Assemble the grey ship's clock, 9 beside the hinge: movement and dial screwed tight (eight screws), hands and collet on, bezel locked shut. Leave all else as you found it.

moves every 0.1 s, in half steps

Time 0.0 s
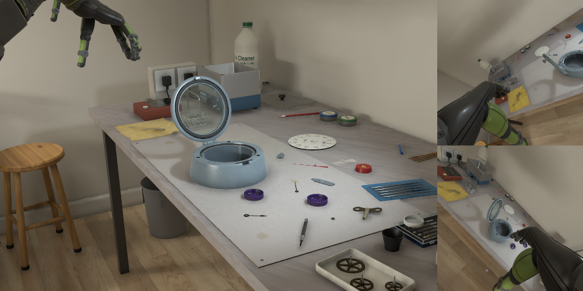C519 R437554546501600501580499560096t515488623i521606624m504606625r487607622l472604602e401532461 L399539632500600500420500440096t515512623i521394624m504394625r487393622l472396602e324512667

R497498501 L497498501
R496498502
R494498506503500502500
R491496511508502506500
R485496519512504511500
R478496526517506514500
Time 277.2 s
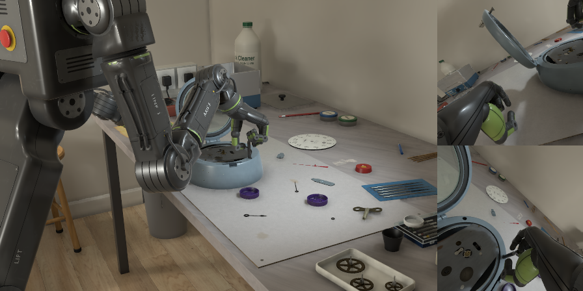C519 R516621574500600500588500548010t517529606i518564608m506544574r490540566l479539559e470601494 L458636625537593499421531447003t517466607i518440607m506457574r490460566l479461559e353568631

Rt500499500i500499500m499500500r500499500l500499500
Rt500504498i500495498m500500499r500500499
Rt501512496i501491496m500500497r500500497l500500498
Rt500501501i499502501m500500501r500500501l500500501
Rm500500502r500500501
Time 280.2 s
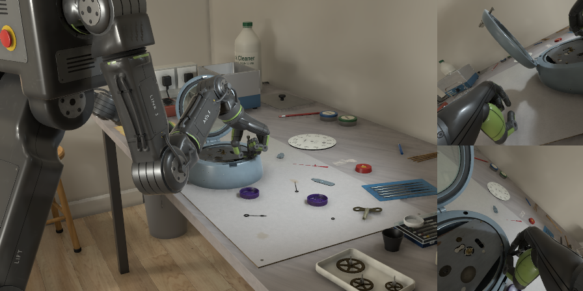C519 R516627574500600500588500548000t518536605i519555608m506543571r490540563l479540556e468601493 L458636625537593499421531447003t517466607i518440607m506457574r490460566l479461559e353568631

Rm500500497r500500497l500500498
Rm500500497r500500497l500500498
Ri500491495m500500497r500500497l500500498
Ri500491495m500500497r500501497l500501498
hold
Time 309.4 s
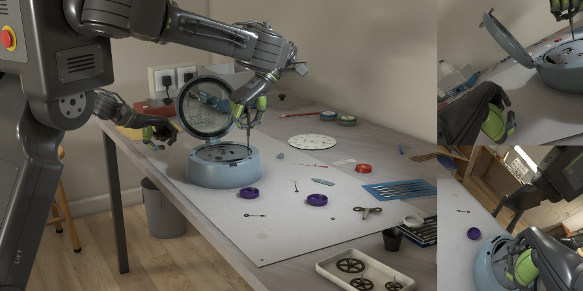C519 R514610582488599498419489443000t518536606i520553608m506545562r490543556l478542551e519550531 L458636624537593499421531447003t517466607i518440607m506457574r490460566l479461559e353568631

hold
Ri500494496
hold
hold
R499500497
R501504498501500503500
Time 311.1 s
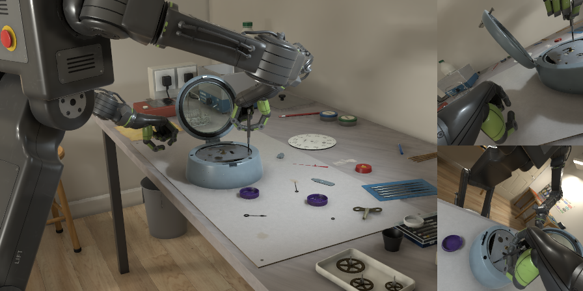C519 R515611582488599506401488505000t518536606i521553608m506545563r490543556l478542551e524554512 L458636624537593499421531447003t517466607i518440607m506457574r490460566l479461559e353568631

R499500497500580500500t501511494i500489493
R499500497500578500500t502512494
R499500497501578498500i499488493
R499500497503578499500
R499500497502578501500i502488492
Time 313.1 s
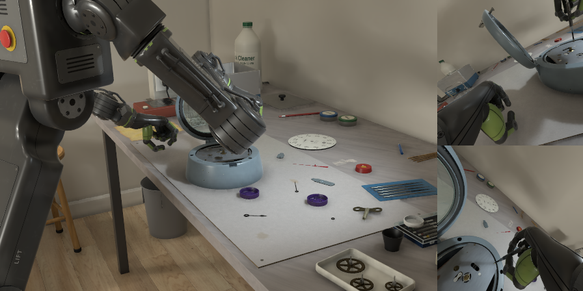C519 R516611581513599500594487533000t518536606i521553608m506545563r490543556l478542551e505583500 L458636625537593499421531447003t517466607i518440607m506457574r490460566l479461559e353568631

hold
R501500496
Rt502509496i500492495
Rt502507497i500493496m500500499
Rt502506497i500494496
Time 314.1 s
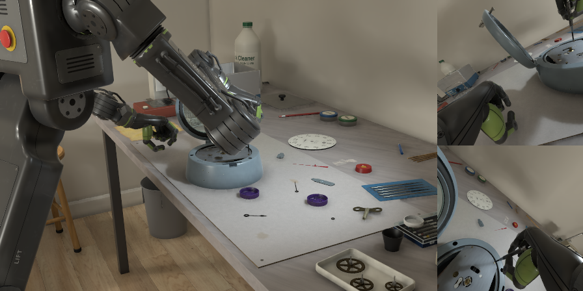C519 R516611581514599498595488527000t518536606i519553608m506545563r490543556l478542551e504584503 L458636625537593499421531447003t517466607i518440607m506457574r490460566l479461559e353568631

R503496499500418500500t501507496i501494496e549450415
R501498496500400500500t501506497
R498498496502396501500t501507496i501493495
R497498498501398503500t501509495i502492495
R498496499501400503500t501511494i502490494
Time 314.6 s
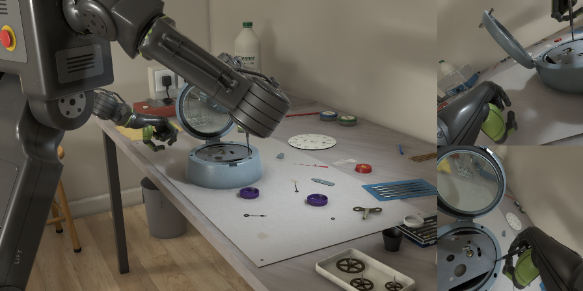C519 R516611582511599507541489591000t519536606i519553608m506545563r490543556l478542551e517566481 L458636624537593499421531447003t517466607i518440607m506457574r490460566l479461559e353568631

R500494500503414502500t501512494i502489493e540418476
R502494501503430502500i501488492
R500494500502436501500t502512493
R500494500502438501500
R500496500502438501500
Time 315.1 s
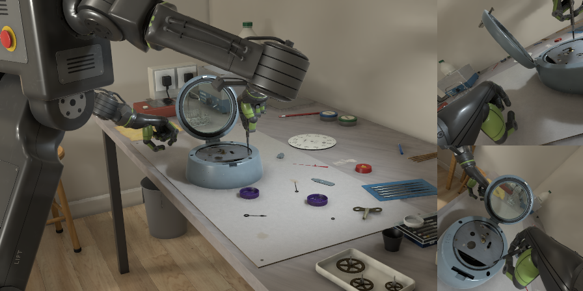C519 R516611582503599512474489596000t518536606i519553608m506545563r490543556l478542551e524552480 L458636625537593499421531447003t517466607i518440607m506457574r490460566l479461559e353568631

R497496501502438501500
R497498501500430500500
R496496502500414500500
R494496501502400501500
R494496501502396501500
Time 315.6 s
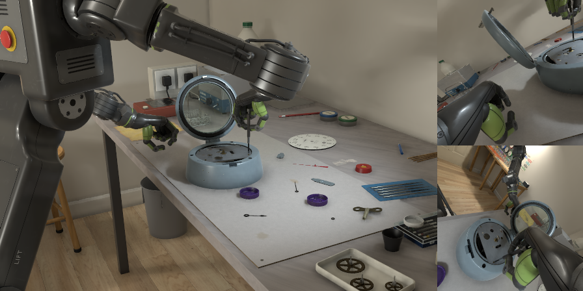C519 R516611582494599511416488554000t519536606i519553608m506545563r490543556l478542551e525556495 L458636625537593499421531447003t517466607i518440607m506457574r490460566l479461559e353568631

R494496501500396500500
R496496499498396499500e488482626
R497498498498396499500
R498496499498396499500
R497498498498410499500e473474595
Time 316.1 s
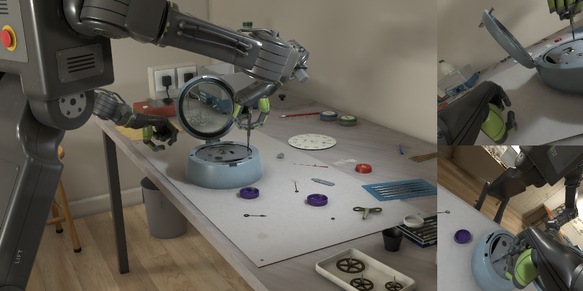C519 R515610582486599501409487461000t519536606i519553608m506545563r490543556l478542551e520553526 L458636625537593499421531447003t517466607i518440607m506457574r490460566l479461559e353568631

R499496497499452497500
R501494496499486497500t501511494i502489493
Ri502490494
Rt501506497i501494497m500500499
Rt501505497i501495497
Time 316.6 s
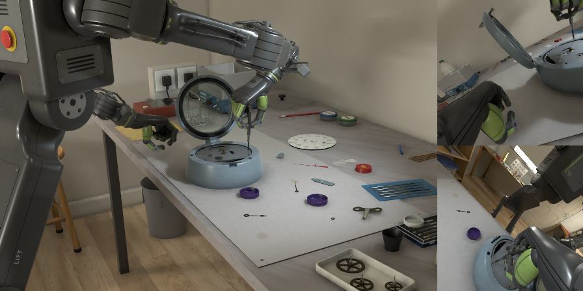C519 R515610582487599498419488443000t518536606i519553608m506545563r490543556l478542551e519550532 L458636624537593499421531447003t517466607i518440607m506457574r490460566l479461559e353568631

hold
hold
hold
R497502498501500498500
R497508498502500497500e500496500
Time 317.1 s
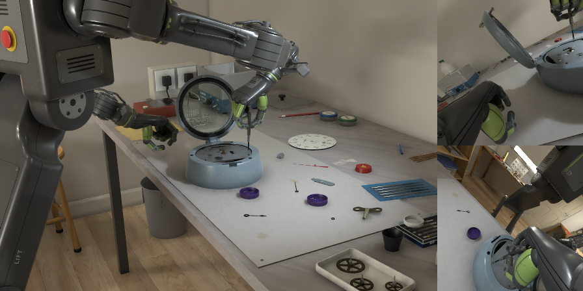C519 R515610582487599498419488443000t518536606i519553608m506545562r490543556l478542551e519550531 L458636625537593499421531447003t517466607i518440607m506457574r490460566l479461559e353568631

R499508497
R499502497501502498500
R498502499501510498500
R498500499500524500500t500506497i501494497m500500501
R499500497500540500500t500508497i501493497
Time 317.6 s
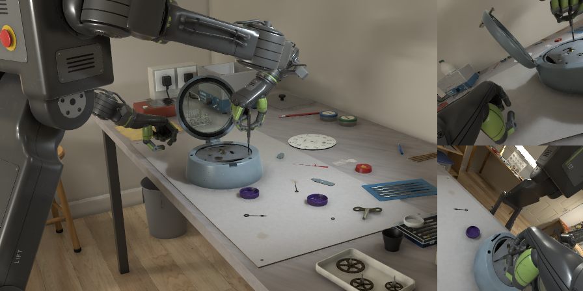C519 R515612582489599500414490450000t518535606i519553608m506545562r490543556l478542551e520550529 L458636625537593499421531447003t517466607i518440607m506457574r490460566l479461559e353568631

R499500497500554500500t501509496i502492496
R499502497500568500500t501510495i502491495
R499502497500578500500t501511494i502489493e521508418
R501502496500584500500t501512494i500488492
R501502496500586500500
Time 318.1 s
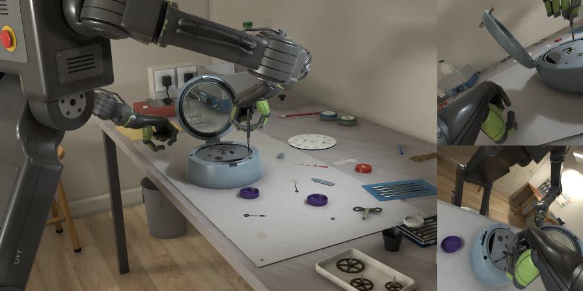C519 R515612582491599506401490511000t518536606i519553608m506545563r490543556l478542551e525552510 L458636625537593499421531447003t517466607i518440607m506457574r490460566l479461559e353568631

R501500498500586500500
R501502498503584499500e506490412
R499502497503586499500
R501502496500584500500
R499502497500574500500
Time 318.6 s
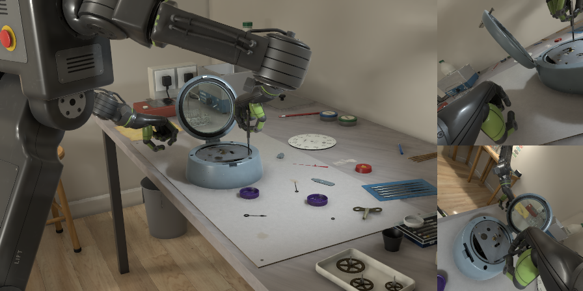C519 R516612582499599511439491578000t518536606i519553608m506545563r490543556l478542551e526549488 L458636625537593499421531447003t517466607i518440607m506457574r490460566l479461559e353568631

R498502499501566498500
R497502498501562498500e496498471
R497502498500560500500e488522475
R497502498500560500500e478544478
R497502498501564498500e473556487
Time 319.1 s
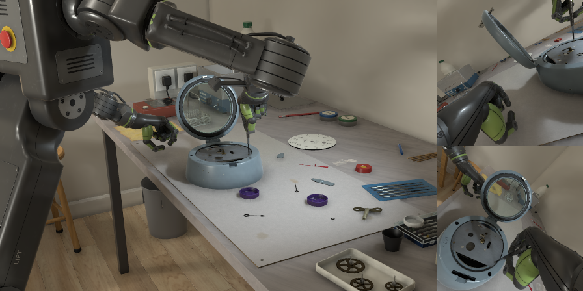C519 R516612582505599510492491599000t518536606i519553608m506545563r490543556l478542551e524552480 L458636625537593499421531447003t517466607i518440607m506457574r490460566l479461559e353568631

R499504497499572497500
R501502498498580499500
R501502498499586497500
R500502500499586497500
R498502499499586497500
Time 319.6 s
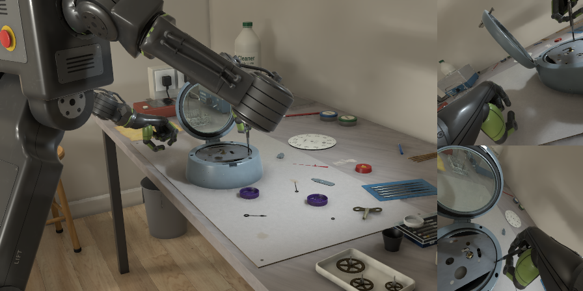C519 R516612582510599504560490579000t518536606i519553608m507545563r490543556l478542551e516568485 L458636625537593499421531447003t517466607i518440607m506457574r490460566l479461559e353568631

R499502497499588497500
R498502496498588499500e457556587
R497502498498574499500
R497502498498540499500
R498502496498512499500
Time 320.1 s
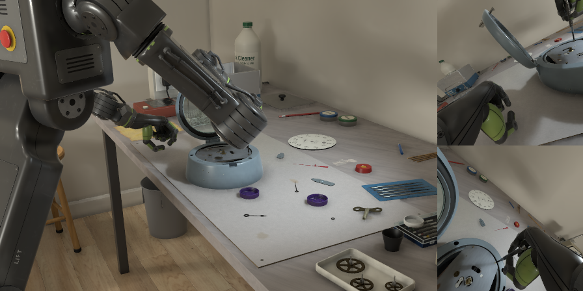C519 R516612582511599498596490526000t517536606i519553608m507545563r490543556l478542551e507581503 L458636625537593499421531447003t517466607i518440607m506457574r490460566l479461559e353568631

hold
hold
R499496497
R500492500498492499500
R500492500500458500500t502510495i502490494
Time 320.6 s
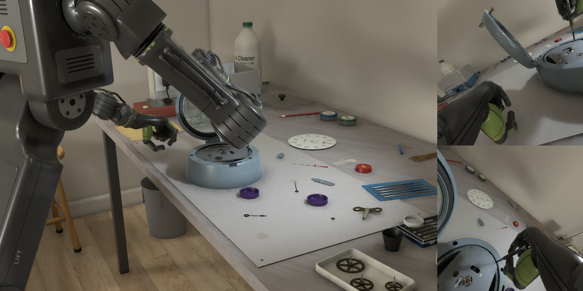C519 R516611581512599497596490528000t517536606i519553608m507545563r490543556l478542551e507580503 L458636625537593499421531447003t517466607i518440607m506457574r490460566l479461559e353568631

R501496498500420500500t501506497i501493496m500500499
R501498496500400500500i501494496e553430403
R498498496502394501500t501507497i501493496
R497496498501394503500t501509496i502491495
R497496501501398503500t501510495i502490494e540412455
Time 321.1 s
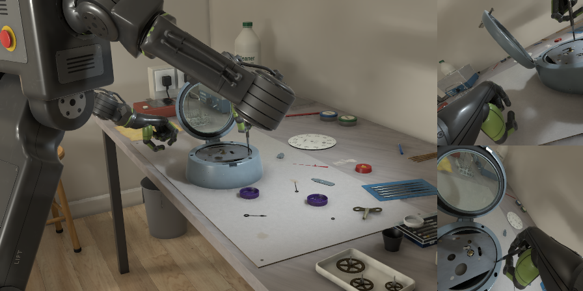C519 R516611582510599505541491591000t518536606i519553608m507545562r490543556l478542551e519563482 L458636624537593499421531447003t517466607i518440607m506457574r490460566l479461559e353568631

R499496502502412501500t501511494i502489493e539412481
R502494501503430502500t502512494i502488492e532424502
R501496498502438501500e527434513
R501496498502442501500t502512493i502488492e521450523
R503496499502442501500
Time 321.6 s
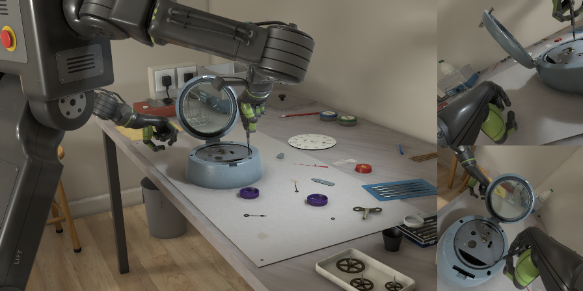C519 R516611582503599510474491596000t518536606i519553608m507545562r490543556l478542551e527545482 L458636625537593499421531447003t517466607i518440607m506457574r490460566l479461559e353568631

R500496500502442501500
R496496502500440500500
R494498501500424500500
R494496501502408501500
R494496501502400501500e498516597
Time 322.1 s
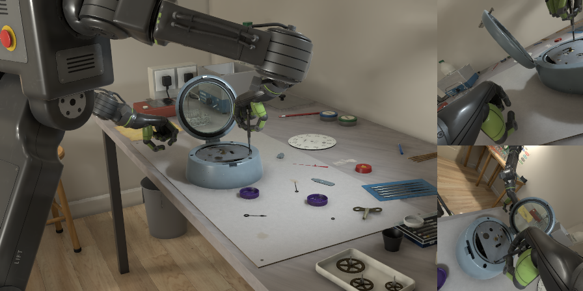C519 R516611582496599510420490560000t518536606i519553608m507545562r490543556l478542551e527548494 L458636624537593499421531447003t517466607i518440607m506457574r490460566l479461559e353568631

R496496502500398500500
R496496499500396500500
R497496498500396500500e478494620
R497498498499394497500
R498496499499400497500
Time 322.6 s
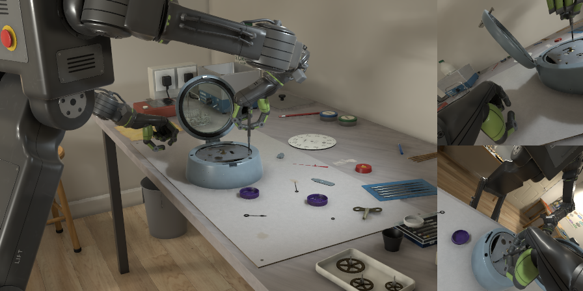C519 R515611582488599503406490468000t518536606i519553608m507545562r490543556l478542551e523548523 L458636625537593499421531447003t517466607i518440607m506457574r490460566l479461559e353568631

R498496499498436499500
R499494497497476498500
Rt502509495i502491494
Rt501505498i501494497
hold
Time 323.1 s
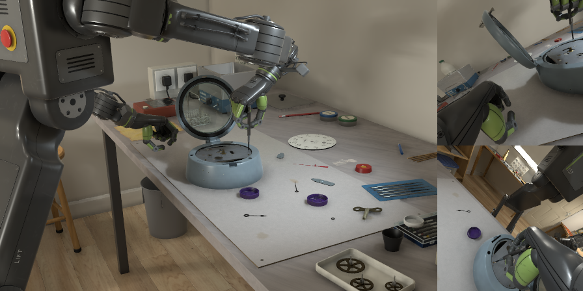C519 R515610582488599498419489443000t518536606i519553608m507545562r490543556l478542551e520548531 L458636625537593499421531447003t517466607i518440607m506457574r490460566l479461559e353568631

hold
R499502497
R501506496497500501500
R501508496
R499506497
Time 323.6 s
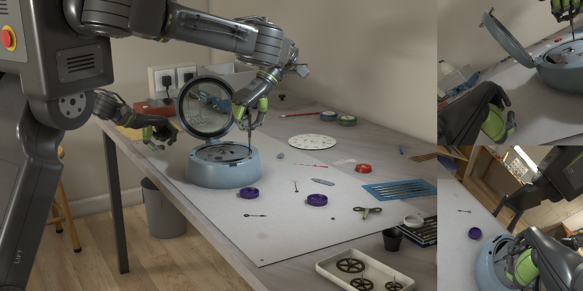C519 R515611582488599497419488443000t518536606i520553608m507545562r490543556l478542551e519548532 L458636625537593499421531447003t517466607i518440607m506457574r490460566l479461559e353568631

R497502498501510498500
R497502498501524498500t501507497i501493496m500500501
R499502497500548500500t501508496i501492495e516504462
R501502498500570500500t501510495i501491494
R501502498502586501500t502511495i502490493
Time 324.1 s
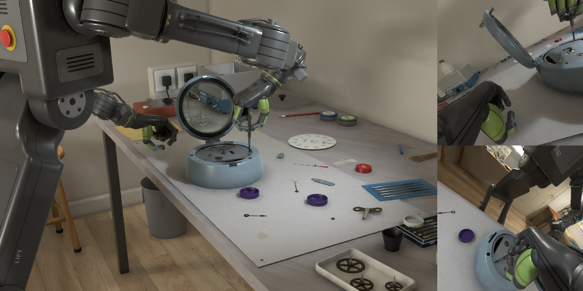C519 R515612582489599501404489473000t518536606i520553608m506545563r490543556l478542551e523549524 L458636625537593499421531447003t517466607i518440607m506457574r490460566l479461559e353568631

R499502497502598501500t502512494i502489492e526508392
R499502497500604500500
R499502497500604500500
R501502498501604498500e507486392
R501502498501600498500
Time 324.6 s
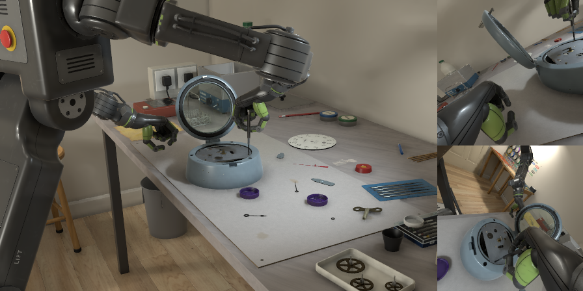C519 R516612582495599510421490561000t518536606i519553608m506545563r490543556l478542551e527548494 L458636624537593499421531447003t517466607i518440607m506457574r490460566l479461559e353568631

R498502499503582499500e503468437
R497502498502564501500
R498502499502556501500
R497502498503552499500e497496476
R495502497501552498500e491516477
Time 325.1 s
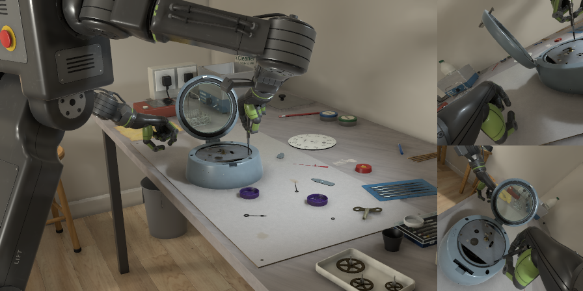C519 R516612582502599512471490595000t518536606i519553608m506545563r490543556l478542551e528542483 L458636625537593499421531447003t517466607i518440607m506457574r490460566l479461559e353568631

R497502498500552500500e486536478
R498502499502554501500e481550482
R498502499500558500500e474564488
R497504498498574499500e466582504
R498502499499594497500
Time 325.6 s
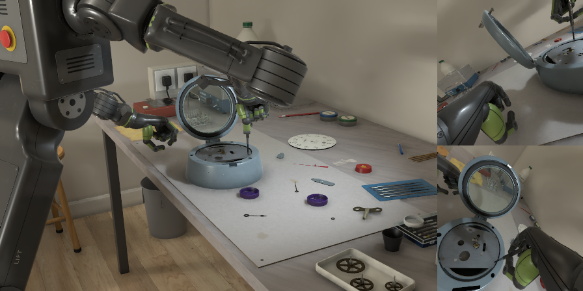C519 R516612582507599508525490596000t518536606i519553608m507545563r490543556l478542551e522557480 L458636624537593499421531447003t517466607i518440607m506457574r490460566l479461559e353568631

R499502497501606498500
R499502497501606498500
R498502499499606497500
R498502499499598497500
R497500498499562497500
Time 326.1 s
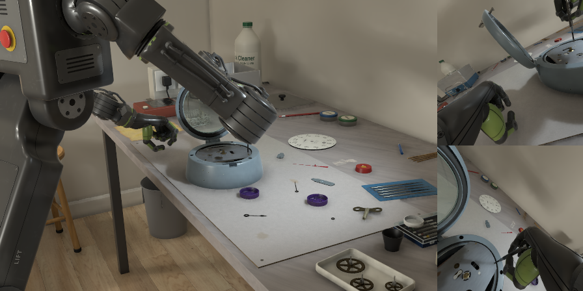C519 R517612581512599500593489535000t518536606i519553608m507545563r490543556l478542551e510578500 L458636625537593499421531447003t517466607i518440607m506457574r490460566l479461559e353568631

R497500498499524497500
hold
hold
R499496497
R499492497500492500500
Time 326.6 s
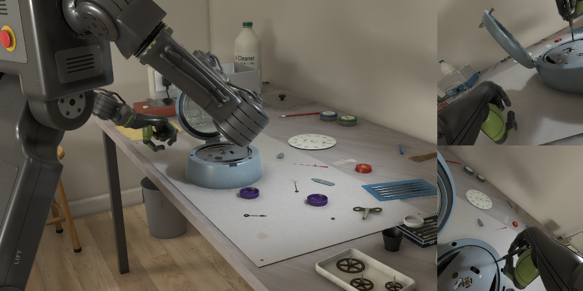C519 R516612581513599498596488525000t518536606i519553608m507545563r490543556l478542551e508580503 L458636625537593499421531447003t517466607i518440607m506457574r490460566l479461559e353568631

R500492500500456500500t501510495i502490494e529470457
R500496500500418500500t500506497i501493496m500500499e546446420
R499498497500400500500i501494496
R498498496501396503500t501507497i502493496
R497498498501396503500t501509496i502491495
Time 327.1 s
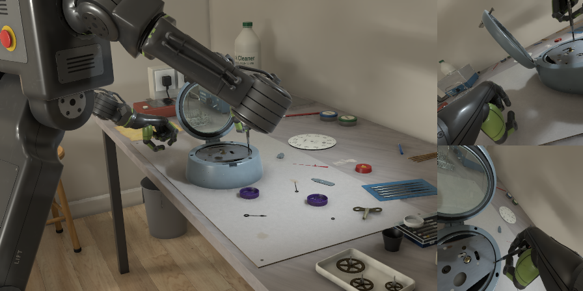C519 R516611582511599505557490581000t518536606i519553608m507545562r490543556l478542551e518566485 L458636624537593499421531447003t517466607i518440607m506457574r490460566l479461559e353568631

R497496501502398501500t502510495i502490494e539410456
R499494502503414502500t501511494i500489493e537412484
R502492501503434502500t502512493i501488492e529426503
R500494500503442502500e523442513
R501496498502444501500
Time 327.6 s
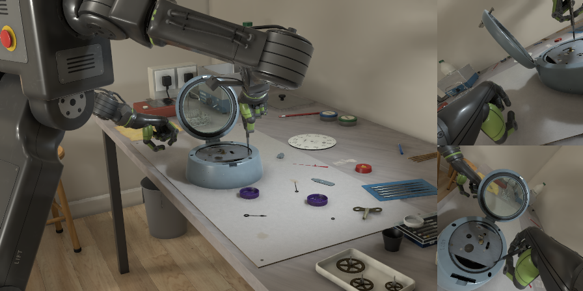C519 R516611582504599511486489598000t518536606i519553608m507545562r490543556l478542551e526546481 L458636625537593499421531447003t517466607i518440607m506457574r490460566l479461559e353568631

R503496499500446500500
R499496502500444500500
R496496502502444501500
R496498499502434501500
R496496499500416500500e501520570
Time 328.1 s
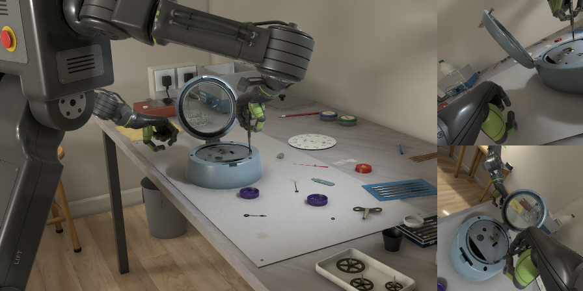C519 R516611582497599511437489577000t518536606i519553608m507545562r490543556l478542551e527547488 L458636625537593499421531447003t517466607i518440607m506457574r490460566l479461559e353568631

R494496501500402500500t502509495i502491494
R496494502502398501500t502511494i502490493
R496498499499396502500t502512494i503489493e486504618
R497498498498394499500t502512493i503488492
R497496498499396497500
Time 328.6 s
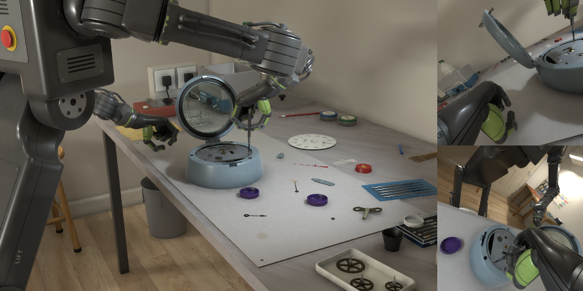C519 R515611582488599505401488494000t518536606i519553608m507545562r490543556l478542551e525549516 L458636625537593499421531447003t517466607i518440607m506457574r490460566l479461559e353568631

R497498498498396499500
R499496497498418499500e469486585
R499494497499462497500
R501494496499490497500
R501498496t501509496i502492495
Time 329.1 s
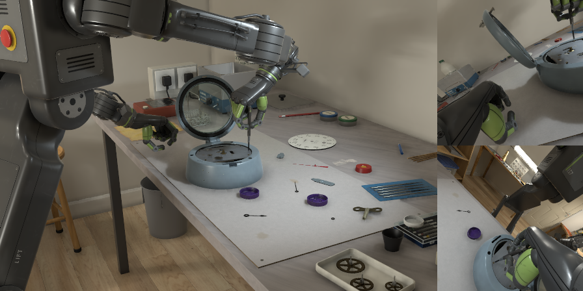C519 R515610582488599498419489443000t518536606i519553608m507545562r490543556l478542551e520547532 L458636625537593499421531447003t517466607i518440607m506457574r490460566l479461559e353568631

Rt501505498i501495497
hold
hold
R498502499
R498506499
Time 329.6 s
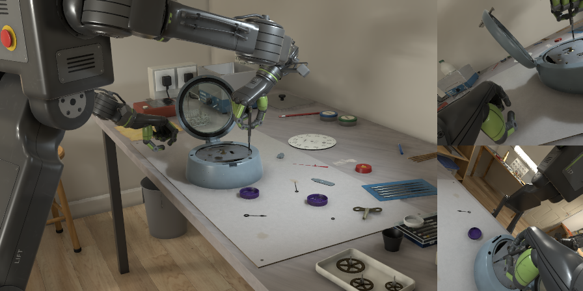C519 R515611582488599497419489443000t518536606i519553608m507545562r490543556l478542551e520547532 L458636625537593499421531447003t517466607i518440607m506457574r490460566l479461559e353568631

R498506499
R498504499501502498500
R498502499501510498500
R499500497500524500500t500506497i501494497
R499500497500548500500t501508496i502493496m500500501
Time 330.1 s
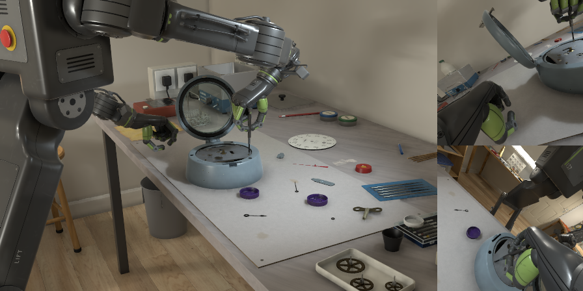C519 R515612582488599499414489450000t518536606i519553608m507545562r490543556l478542551e520548530 L458636625537593499421531447003t517466607i518440607m506457574r490460566l479461559e353568631

R499502497500570500500t501509496i502492495
R499502497502586501500t501510495i501490494e527508410
R499500497503598499500t501511494i500489493
R501500496500604500500t501512493i499488492
R499500497500606500500e513494386
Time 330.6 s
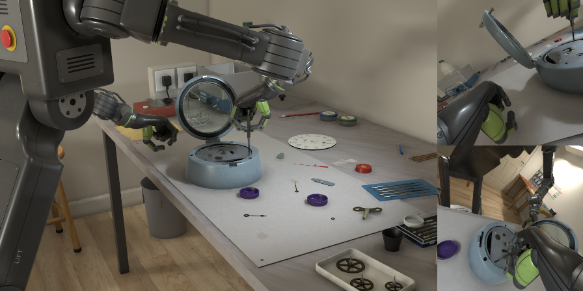C519 R515612582492599507404490527000t517536606i521553608m507545563r490543556l478542551e526550506 L458636624537593499421531447003t517466607i518440607m506457574r490460566l479461559e353568631

R501500498501604498500t502512494
R501500498501598498500
R498500499503582499500
R498500499503566499500
R498500499502556501500e502478472
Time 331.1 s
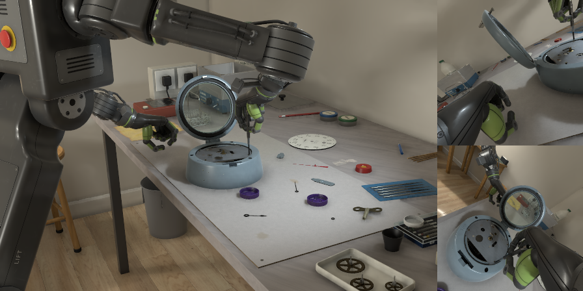C519 R516612582500599511454490588000t517536606i520553608m507545563r490543556l478542551e527545485 L458636624537593499421531447003t517466607i518440607m506457574r490460566l479461559e353568631

R498500499502552501500e499492480
R497502498501552498500e490518479
R495500497501554498500e483540479
R497500498500556500500e478554486
R498502499500564500500e472570496
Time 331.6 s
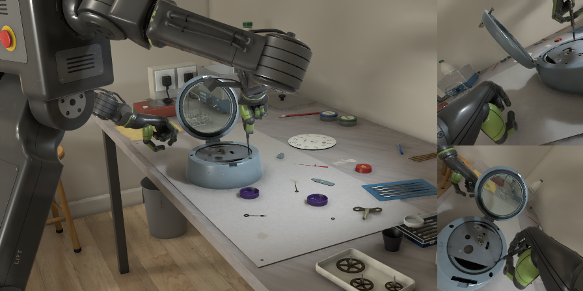C519 R516612582505599510502490599000t517536606i520553608m507545563r490543556l478542551e524550480 L458636624537593499421531447003t517466607i518440607m506457574r490460566l479461559e353568631

R500502500499582497500
R501502498499600497500
R501502498499606497500
R501502498499606497500
R498500499499606497500
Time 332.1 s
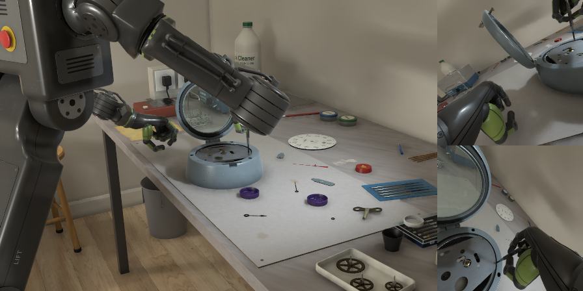C519 R517612582512599503578489562000t517536606i520553608m507545563r490543556l478542551e515572491 L458636625537593499421531447003t517466607i518440607m506457574r490460566l479461559e353568631

R497500498498590499500
R497500498497548498500
R498500496497514498500
hold
Rt503511495i501489493
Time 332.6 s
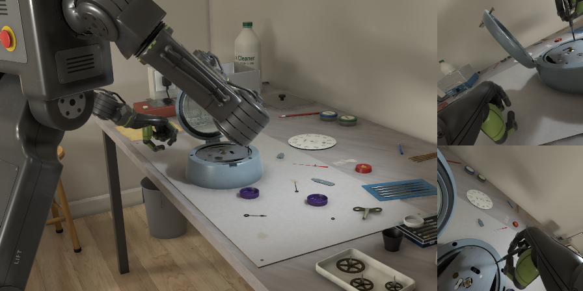C519 R516612581512599498596489526000t517536606i520553608m507545563r490543556l478542551e508579503 L458636625537593499421531447003t517466607i518440607m506457574r490460566l479461559e353568631

R499498497t503507497i501492495m500500499
R500494500t503508496i501491494
R500492500500484500500
R500494500500444500500t501505498i499494497e534464446
R499496497500412500500i500495497
